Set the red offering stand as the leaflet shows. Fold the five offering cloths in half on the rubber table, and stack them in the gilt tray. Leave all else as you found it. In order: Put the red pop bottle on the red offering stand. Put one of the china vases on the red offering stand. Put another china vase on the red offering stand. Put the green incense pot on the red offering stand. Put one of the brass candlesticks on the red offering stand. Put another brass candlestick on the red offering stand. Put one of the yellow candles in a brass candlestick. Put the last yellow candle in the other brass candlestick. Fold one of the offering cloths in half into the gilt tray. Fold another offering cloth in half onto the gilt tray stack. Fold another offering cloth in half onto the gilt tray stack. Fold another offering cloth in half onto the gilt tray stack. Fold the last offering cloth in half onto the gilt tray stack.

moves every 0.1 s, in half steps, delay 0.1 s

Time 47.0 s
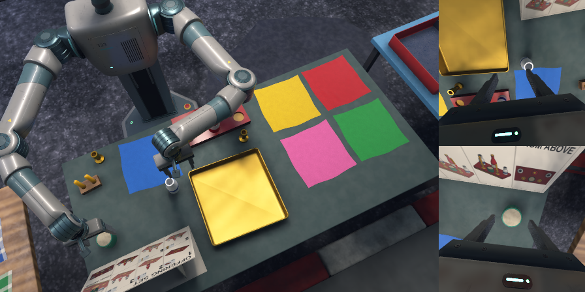C567 R372800284501600500409501459094e316718348 L449775343501600500409501459080e509720404

L427556477
L452562487
L477556494
L492542500
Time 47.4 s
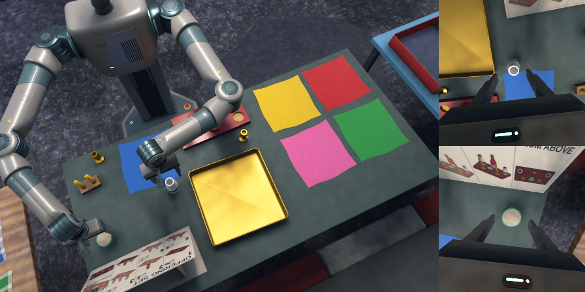C567 R372800284501600500409501459094e316719348 L437785339501600500409501459080e498725397

L499524502
hold
hold
hold
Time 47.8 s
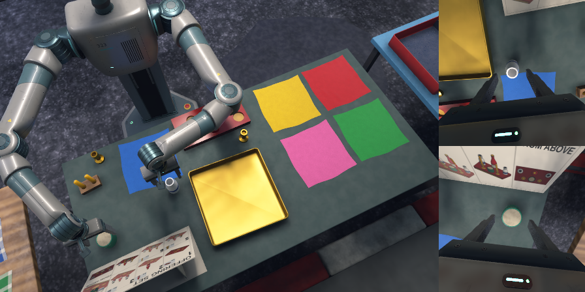C567 R372800284501600500409501459094e316718348 L436790338501600500409500459080e498729397

hold
hold
L503498503
L505498503
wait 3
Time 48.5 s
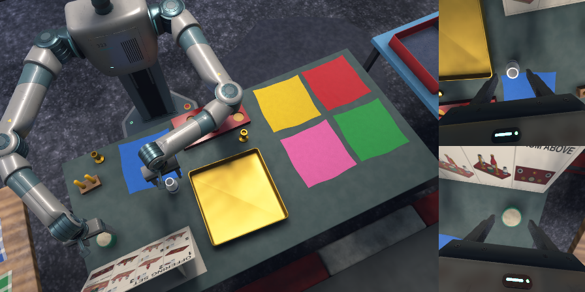C567 R372800284501600500409501459094e316719348 L437790338500600500409500459080e498729397

L501512502
L499528502
L497554503
L497572503e494538502
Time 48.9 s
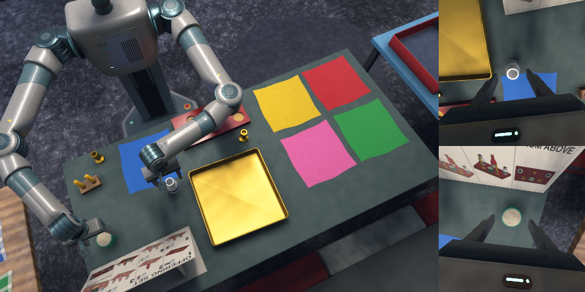C567 R372800284501600500409501459094e316719348 L437793338500600500409500459080e498730397

L499584502
L499584502
L501570502
L501552504
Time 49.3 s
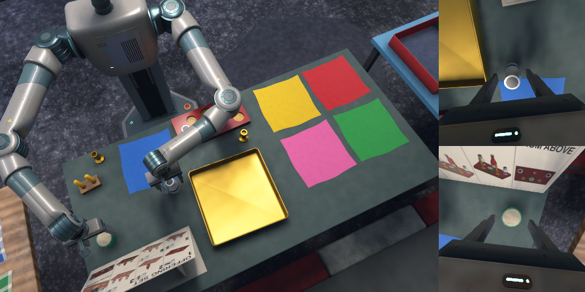C567 R372800284501600500409501459094e316719348 L436805338500600500409500459080e497737398

L501528502
hold
hold
hold
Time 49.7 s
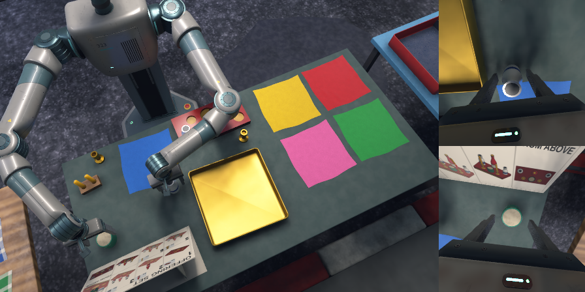C567 R372800284501600500409501459094e316719348 L436812338500600500409500459080e497741399

L501498502500502500495
hold
L501498504500500500495
hold
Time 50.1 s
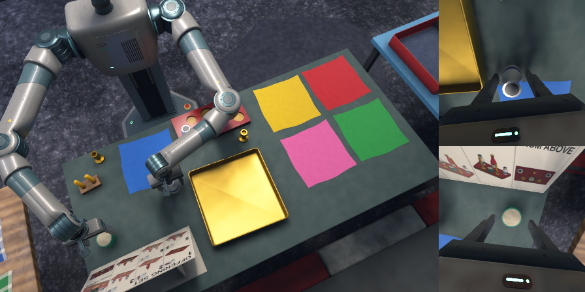C567 R372800284501600500409501459094e316719348 L436812338500600500408500460075e497741398

L501498504500500500495
L501498502
L501498502500500500495
hold
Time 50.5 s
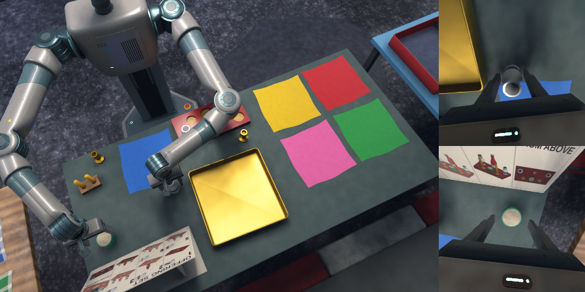C567 R372800284501600500409501459094e316719348 L436812338500600500408500460060e497741399

L501498502500500500495
hold
L501498502500500500495
hold
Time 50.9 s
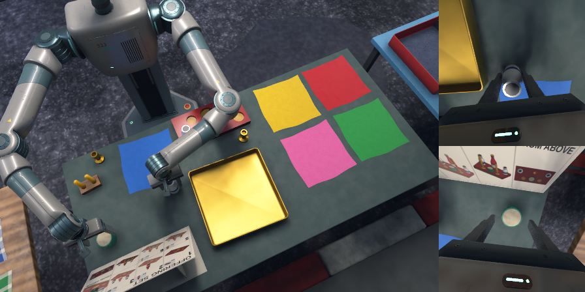C567 R372800284501600500409501459094e316719348 L436812338500600500408500460050e497741398

L501498502500500500495
hold
hold
hold
L501498502500500500505
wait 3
